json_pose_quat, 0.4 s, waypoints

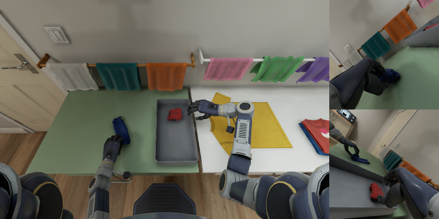R 486 -154 953, 17 44 -88, 33 82 47, 37, tips 15 21 124, 21 73 125, 4 73 125, -13 73 122, -28 76 109. L 383 245 828, 64 -3 -77, -77 4 -64, 10, tips 17 -41 119, 21 -64 123, 4 -69 123, -13 -69 122, -28 -71 109. Base. Head 0 55. Camera 104 0 1558, 57 0 -82, 0 -100 0
{"right": {"position": [0.486, -0.154, 0.953], "rotation": [0.044, 0.182, 0.953, 0.237], "gripper": 0.037, "thumb": [0.015, 0.021, 0.124], "index": [0.021, 0.073, 0.125], "middle": [0.004, 0.073, 0.125], "ring": [-0.013, 0.073, 0.122], "little": [-0.028, 0.076, 0.109]}, "left": {"position": [0.383, 0.245, 0.828], "rotation": [0.234, -0.650, 0.681, -0.243], "gripper": 0.010, "thumb": [0.017, -0.041, 0.119], "index": [0.021, -0.064, 0.123], "middle": [0.004, -0.069, 0.123], "ring": [-0.013, -0.069, 0.122], "little": [-0.028, -0.071, 0.109]}, "base": [0.000, 0.000, 0.000], "head": [0.000, 0.961]}

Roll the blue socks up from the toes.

{"right": {"position": [0.486, -0.155, 0.953], "index": [0.021, 0.072, 0.125], "little": [-0.028, 0.075, 0.109]}, "left": {"position": [0.386, 0.244, 0.826], "rotation": [0.244, -0.646, 0.677, -0.253], "gripper": 0.000, "thumb": [0.017, -0.048, 0.118], "index": [0.020, -0.055, 0.123], "middle": [0.004, -0.062, 0.124], "ring": [-0.013, -0.062, 0.122], "little": [-0.028, -0.064, 0.109]}}
